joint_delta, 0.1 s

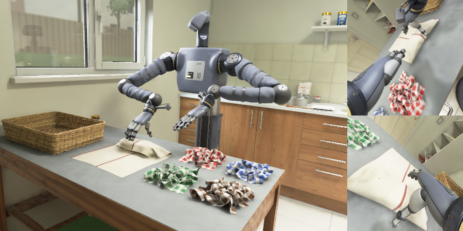R joints 56 30 -88 107 16 -79 85, 519 -59 68, 9 0 -100, 100 0 9, 96, tips 15 -26 115, 21 119 115, 4 121 115, -12 123 111, -29 119 90. L joints 37 63 -66 138 31 -63 46, 382 159 122, 0 0 -100, -87 50 0, 30, tips 56 -103 74, 27 -143 97, 5 -154 102, -18 -145 98, -40 -122 85. Torso joints 754. Base. Camera 1492 786 463, -81 -55 -21, -56 82 4

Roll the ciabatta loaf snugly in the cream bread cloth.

R482496494479478519506500t500507503i500497501m500497501r500500500l500500500 L500500500500500500500499t500500500i500500500m500501501r500500500l499501501 B500500500
